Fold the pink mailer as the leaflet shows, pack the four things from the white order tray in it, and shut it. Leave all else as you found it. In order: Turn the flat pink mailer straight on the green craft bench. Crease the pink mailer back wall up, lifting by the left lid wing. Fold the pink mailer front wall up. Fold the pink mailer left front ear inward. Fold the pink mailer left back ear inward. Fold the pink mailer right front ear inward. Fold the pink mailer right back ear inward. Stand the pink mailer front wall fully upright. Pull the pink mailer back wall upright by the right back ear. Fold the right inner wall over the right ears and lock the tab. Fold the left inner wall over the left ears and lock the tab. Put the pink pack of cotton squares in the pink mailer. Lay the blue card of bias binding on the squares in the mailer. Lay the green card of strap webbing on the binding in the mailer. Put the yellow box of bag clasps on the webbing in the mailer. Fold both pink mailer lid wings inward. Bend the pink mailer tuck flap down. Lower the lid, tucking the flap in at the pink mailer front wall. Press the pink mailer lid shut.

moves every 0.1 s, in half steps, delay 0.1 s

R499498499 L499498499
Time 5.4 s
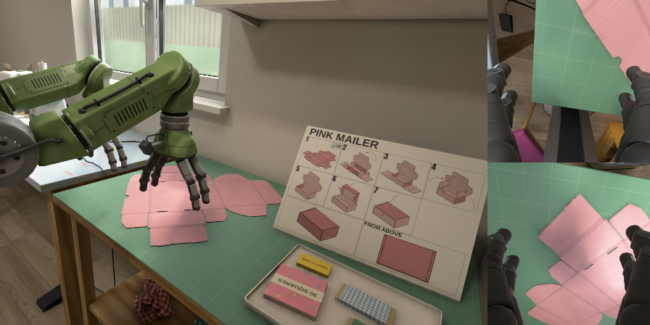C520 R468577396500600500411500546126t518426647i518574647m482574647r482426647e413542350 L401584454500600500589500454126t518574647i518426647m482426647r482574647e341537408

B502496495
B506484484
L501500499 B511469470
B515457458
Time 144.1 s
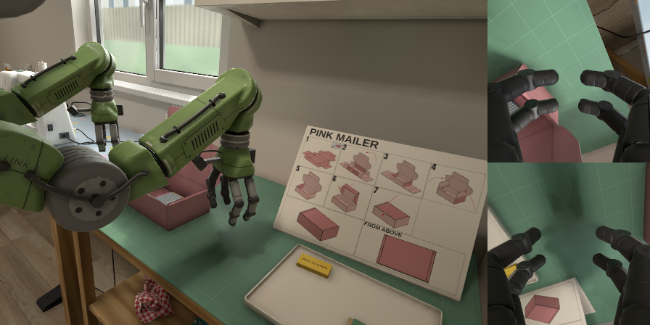C520 R505582386501600502451498587062t519461646i518539647m482538646r482462646e452550338 L407576456504599510464492593021t519519631i518482630m482481630r482519630e363544393

R598506410498556499500
R598506410498556499500
R597506409498556499500
R597506409498556499500
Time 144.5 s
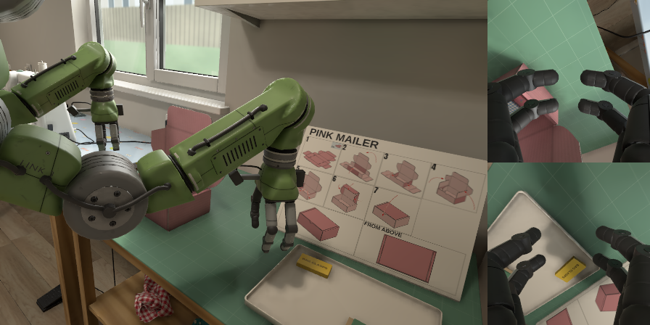C520 R529584365501600501495499600062t519461646i518539647m482538646r482462646e462551337 L407576456504599510464492593021t519519631i518482630m482481630r482519630e363544393

R597504409497556501500
R597504409497556501500
R597504409498556499500
R596504410499556497500
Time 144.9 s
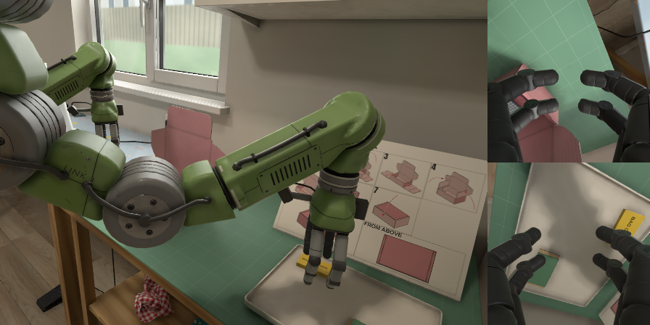C520 R547586349499600500530500596062t519461646i518539647m482538646r482462646e479550333 L407576456504599510464492593021t519519631i518482630m482481630r482519630e363544393

R593504411499554497500
R572502431498542499500
R535498463499522497500
Re496464495
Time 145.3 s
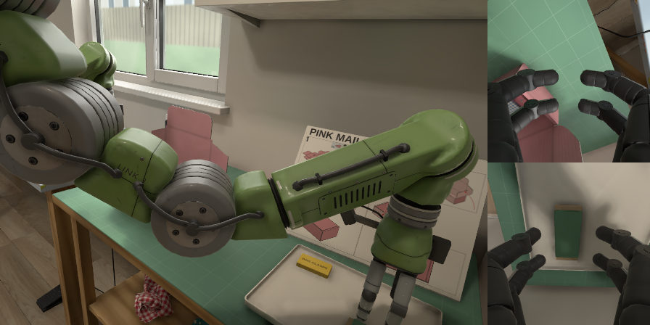C520 R564587333499600500559501581062t519461646i518539647m482538646r482462646e491547329 L408576456504599510464492593021t519519631i518482630m482481630r482519630e363544393

R497496498
R498496499498500499500
Re490466500
hold
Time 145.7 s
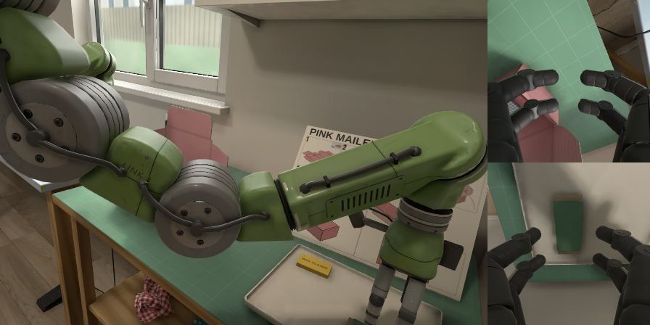C520 R564587333500600500560500580062t519461646i518539647m482538646r482462646e491547329 L407576456504599510464492593021t519519631i518482630m482481630r482519630e363544393

R497514501m500501500r500499500
R497538501
R497556501500502500500
R499560502
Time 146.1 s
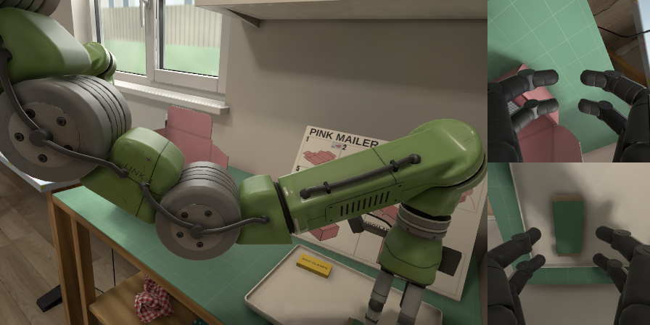C520 R564593333499600500560500580062t519461646i518539647m482539646r482461646e490550329 L407576456504599510464492593021t519519631i518482630m482481630r482519630e363544393

R499554502
R497544501
R497526501
R498510499
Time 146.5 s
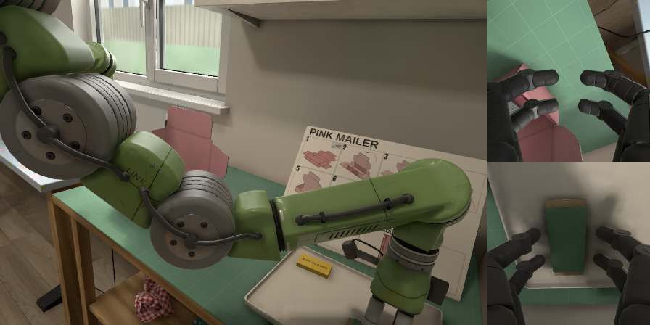C520 R565604333499600500561501579062t519461646i518539647m482539646r482461646e489552329 L407576456504599510464492593021t519519631i518482630m482481630r482519630e363544393

Ri500501500
hold
hold
Rt500505500i500494500m500494500r500506500
R496500499t500511500i500489500m500489500r500511500
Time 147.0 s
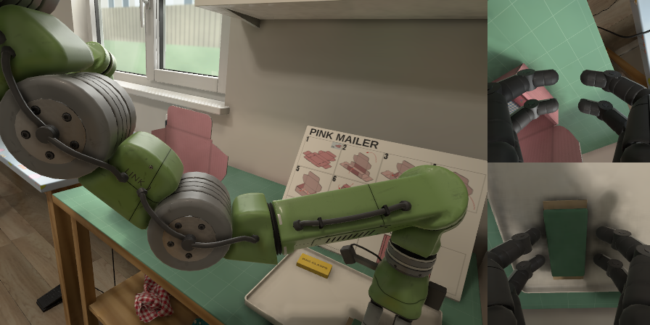C520 R565604333500600500561500579061t519461646i518539646m482539646r482461646e488552329 L407576456504599510464492593021t519519631i518482630m482481630r482519630e363544393

Rt500511500i500488500m500488500r500512500
Rt500503500i500495500m500496500r500504500
Rt500506498i500490498m500490498r500510498
Rt500512496i500482495m500483495r500517495
R498494499t500514496i500480494m500480494r500520494
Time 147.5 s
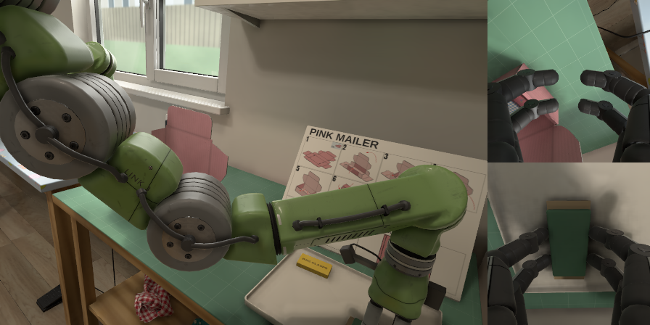C520 R564604333500600500561500579042t519471646i518530646m482529646r482471646e488553329 L407576456504599510464492593021t519519631i518482630m482481630r482519630e363544393

R498482499i500481495m500481495r500519495
R489458509501494498500t500512497
R471428524501486498500
R445426545498472499500
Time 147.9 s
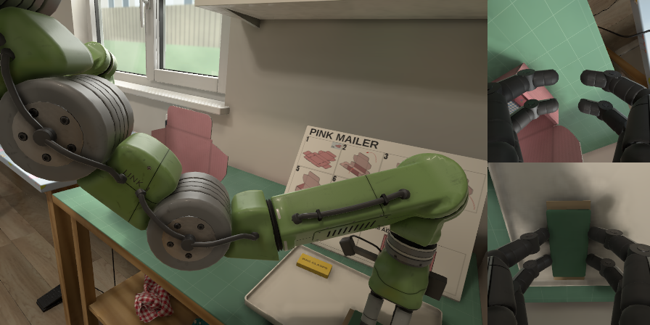C520 R562596335501600500557499582042t519472646i518529646m482529646r482471646e487552329 L408576456503599510464492593021t519519631i518482630m482481630r482519630e363544393

R422452568500458500500
R407478582500448500500
R405486585500446500500
R405486585499446502500
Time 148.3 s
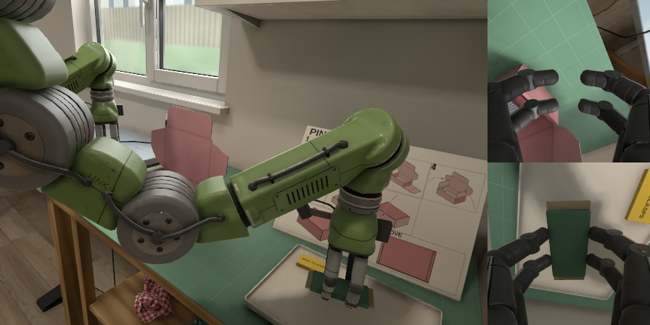C520 R544589351503600500526499597042t519472646i518529646m482529646r482471646e473555334 L407576456503599510464492593021t519519631i518482630m482481630r482519630e363544393

R402486586501446503500
R402486586502446501500
R402486586500444500500
R403486584500446500500
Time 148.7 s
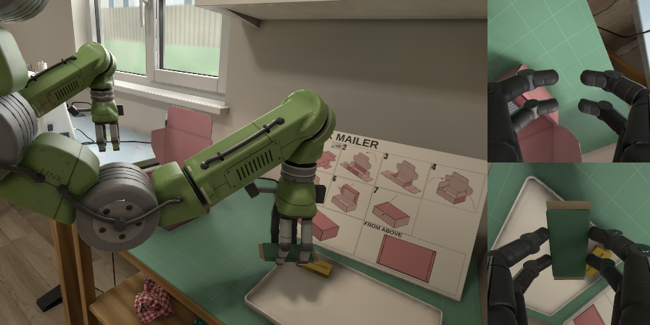C520 R522586371503600500481500598042t519472646i518529646m482529646r482471646e459554337 L407576456504599510464492593021t519519631i518482630m482481630r482519630e363544393

R403488584501446503500
R403488584501446503500
R402486586502444501500
R403486584502446501500
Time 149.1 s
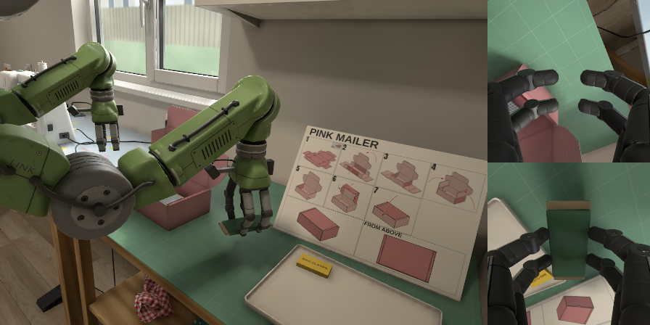C520 R502583389503600501445500583042t519472646i518529646m482529646r482471646e450551338 L407576456504599510464492593021t519519631i518482630m482481630r482519630e363544393

R403486584502448501500
R404488587502454501500
R404492587502466501500
R404494587502480501500
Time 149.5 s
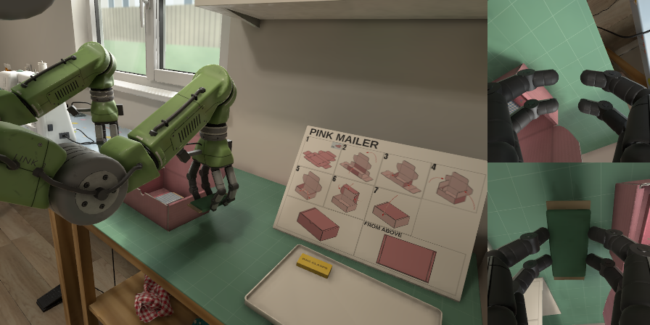C520 R484581405503600502424501566042t519472646i518529646m482529646r482471646e447549343 L407576456504599510464492593021t519519631i518482630m482481630r482519630e363544393

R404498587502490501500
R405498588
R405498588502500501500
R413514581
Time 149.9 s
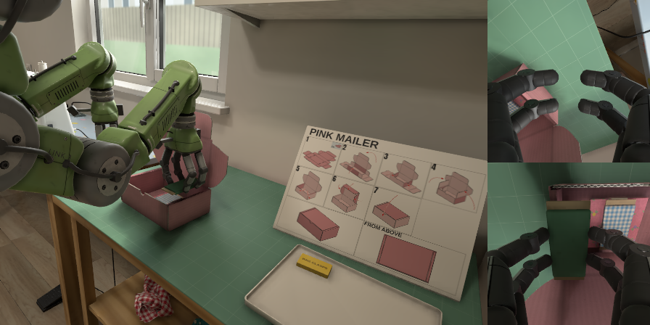C520 R462581426503600502422501562042t519472646i518529646m482529646r482471646e444548354 L407576456504599510464492593021t519519631i518482630m482481630r482519630e364544393

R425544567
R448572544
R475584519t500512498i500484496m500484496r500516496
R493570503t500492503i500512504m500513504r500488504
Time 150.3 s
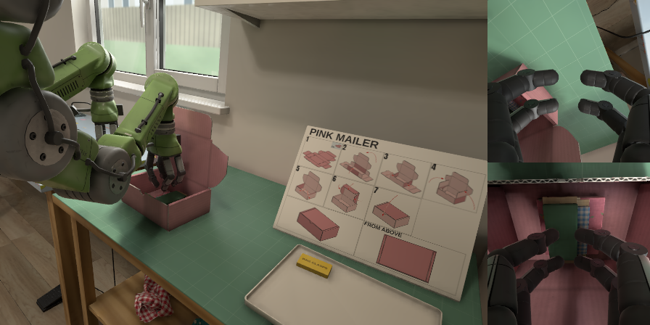C520 R453595434503600501422501562011t519485643i518511641m482510641r482489641e442557361 L407576457504599510464492593021t519519631i518482630m482481630r482519630e363544393

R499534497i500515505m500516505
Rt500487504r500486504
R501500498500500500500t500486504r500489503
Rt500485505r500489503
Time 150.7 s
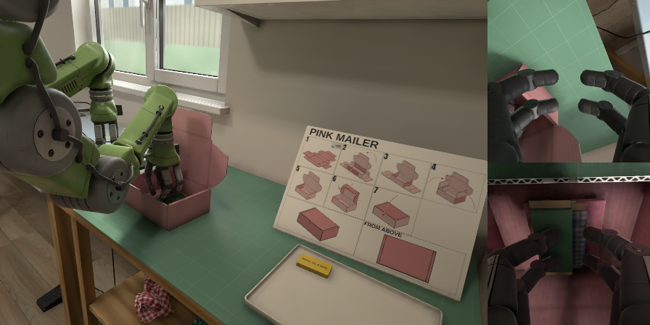C520 R453597435503600502422501562033t519477645i518526646m482526646r482476646e441558361 L407576457504599510464492593021t519519631i518482630m482481630r482519630e363544393

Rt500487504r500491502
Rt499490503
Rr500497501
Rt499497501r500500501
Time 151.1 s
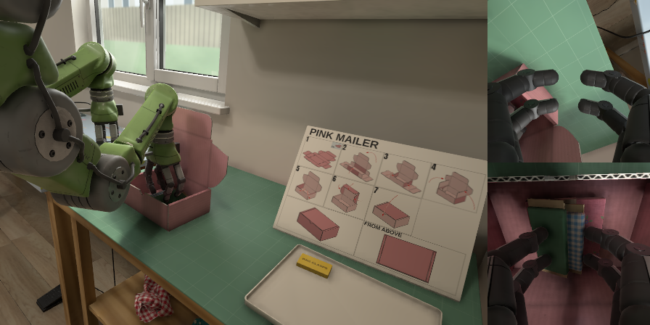C520 R453596435503600502422501563043t518467648i518526646m482526646r482469647e441558361 L407576456504599510464492593021t519519631i518482630m482481630r482519630e364544393

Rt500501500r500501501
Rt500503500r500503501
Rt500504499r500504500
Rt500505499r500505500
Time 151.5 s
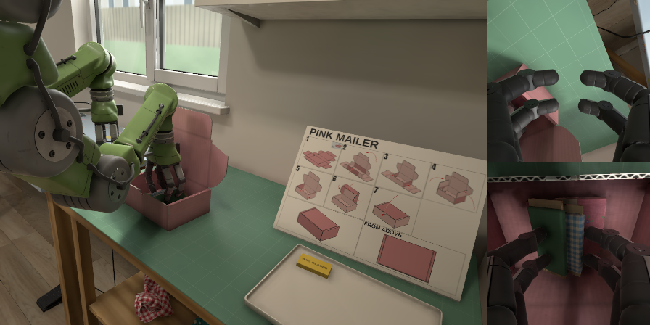C520 R453596435503600502422501563041t518469648i518526646m482526646r482471647e441558361 L407576456504599510464492593021t519519631i518482630m482481630r482519630e364544393

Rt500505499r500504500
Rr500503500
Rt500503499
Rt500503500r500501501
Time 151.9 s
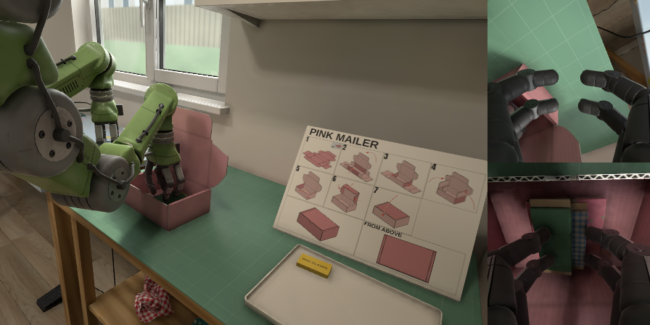C520 R453596435503600502422501562037t518473646i518526646m482526646r482475647e441558361 L407576456504599510464492593021t519519631i518482630m482481630r482519630e364544393

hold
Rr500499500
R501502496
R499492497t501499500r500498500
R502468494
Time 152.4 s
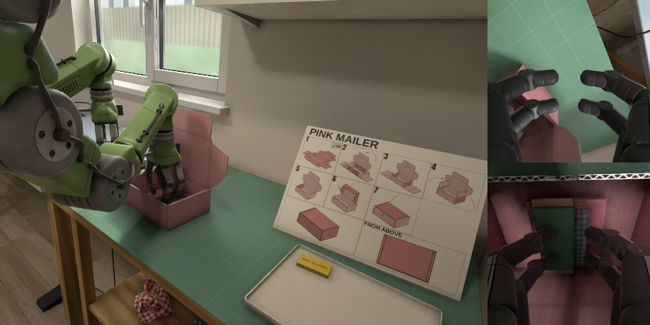C520 R453596435503600502422501562035t518475647i518526646m482526646r482475647e442558361 L407576456504599510464492593021t519519631i518482630m482481630r482519630e364544393

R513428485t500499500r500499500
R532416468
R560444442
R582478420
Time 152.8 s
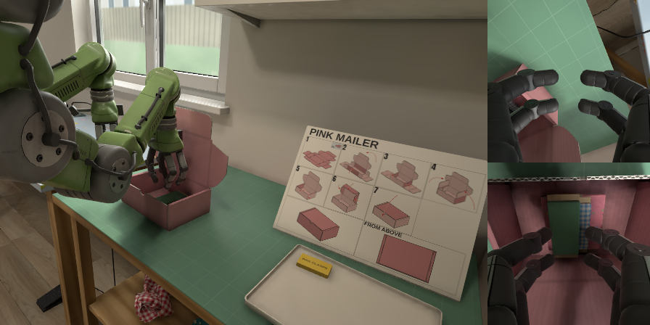C520 R460582429503600503422500562036t518474646i518526646m482526646r482474647e443551357 L407576457504599510464492593021t519519631i518482630m482481630r482519630e363544393

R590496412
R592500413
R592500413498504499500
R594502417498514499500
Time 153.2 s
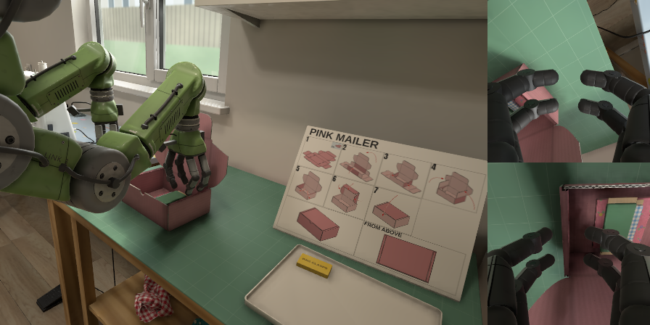C520 R479582410502600504422499563036t518474647i518526646m482526646r482474647e446550345 L407576456504599510464492593021t519519631i518482630m482481630r482519630e363544393

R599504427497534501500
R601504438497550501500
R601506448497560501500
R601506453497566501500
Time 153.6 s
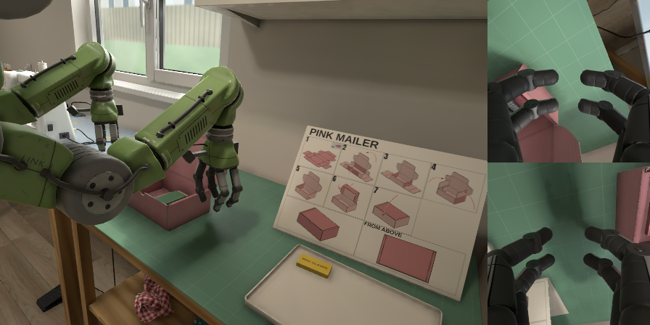C520 R497582398502600502442499581036t518474647i518526646m482526646r482474647e452550343 L407576456504599510464492593021t519519631i518482630m482481630r482519630e364544393

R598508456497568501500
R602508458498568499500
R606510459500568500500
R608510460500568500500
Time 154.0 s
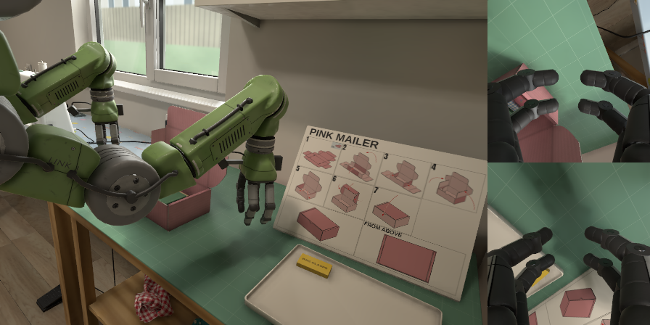C520 R519584390501600501487500599036t518474647i518526646m482526646r482474647e464551346 L407576456504599510464492593021t519519631i518482630m482481630r482519630e363544393

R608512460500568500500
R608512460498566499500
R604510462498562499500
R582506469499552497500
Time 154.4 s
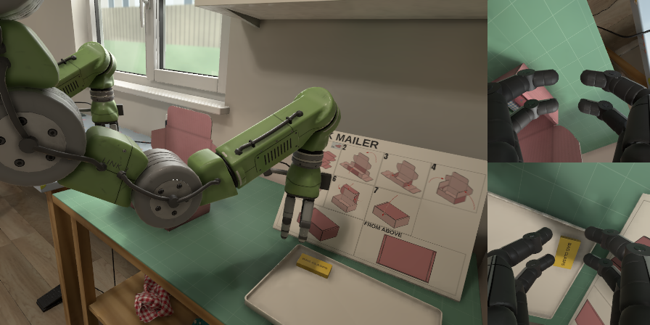C520 R544588381499600500539501592036t518474647i518526646m482526646r482474647e480550348 L407576456504599510464492593021t519519631i518482630m482481630r482519630e363544393

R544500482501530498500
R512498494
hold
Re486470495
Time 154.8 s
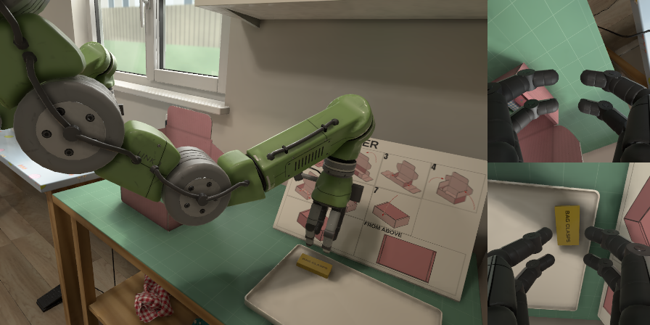C520 R550588378499600500551500586036t518474647i518526646m482526646r482474647e484550348 L407576456504599510464492593021t519519631i518482630m482481630r482519630e363544393

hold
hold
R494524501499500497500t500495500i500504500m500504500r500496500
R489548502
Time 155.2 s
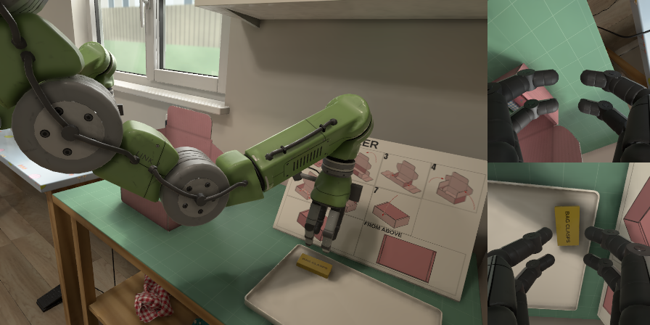C520 R550590379500600500551500586038t518473647i518527646m482527646r482473647e483551348 L407576456504599510464492593021t519519631i518482630m482481630r482519630e363544393

R489558502
R494554501t500499500
R496546499
R497534498501502498500
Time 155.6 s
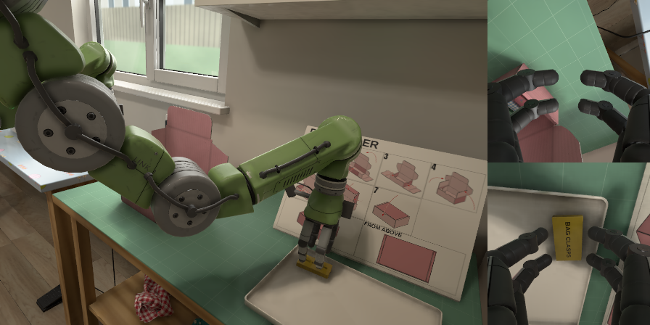C520 R549602379500600500551500586045t518469647i518530646m482530646r482470647e480555347 L407576456504599510464492593021t519519631i518482630m482481630r482519630e363544393

R498518499
hold
hold
Rm500502501
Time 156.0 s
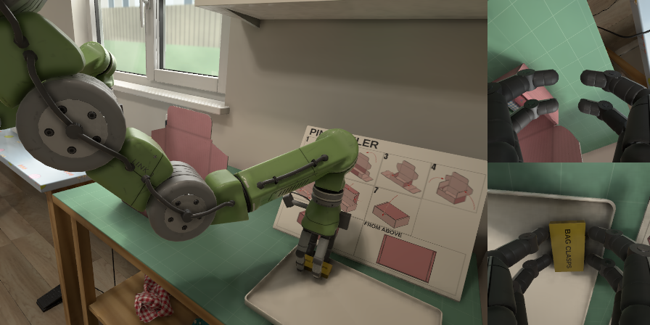C520 R549604379501600500552500585045t518469647i518530646m482529646r482470647e480556346 L407576456504599510464492593021t519519631i518482630m482481630r482519630e363544393

Rt500503500i500498500m500499501r500503500
Rt500505500i500495500m500496500r500505500
Rt500505500m500495500
Rt500505500i500495500m500495500r500505500
Rt500499500i500501500m500501500r500501500
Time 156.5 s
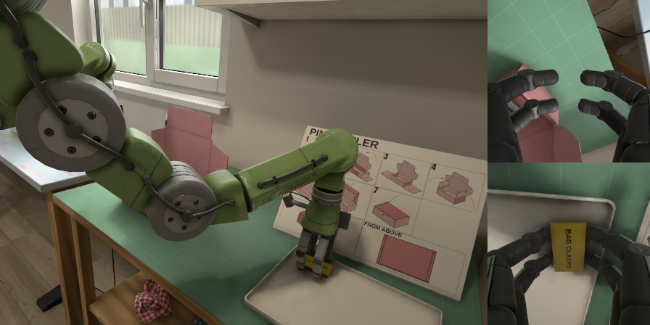C520 R549604379501600500552500585038t518473647i518527647m482527647r482472647e480556346 L407576456504599510464492593021t519519631i518482630m482481630r482519630e363544393

Rt500505498i500493498m500493498r500508498
Rt500511497i500485496m500485496r500515496
Rt500515495i500479493m500479493r500521493
R497498498
R497488498r500519494
R494472501500498500500
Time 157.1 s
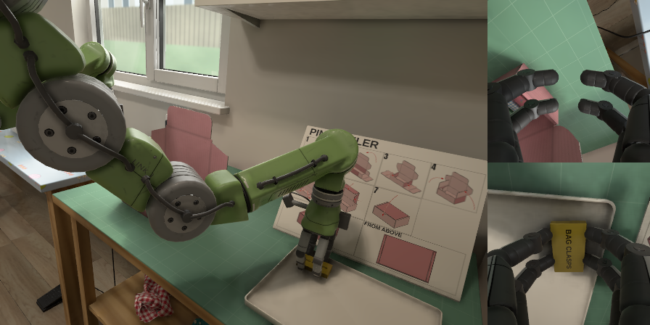C520 R549603379501600500552500585035t518475646i518525646m482525646r482474646e480556346 L407576456504599510464492593021t519519631i518482630m482481630r482519630e363544393

R478440507500488500500
R457418514500474500500
R431432523500458500500
R411458531498444499500
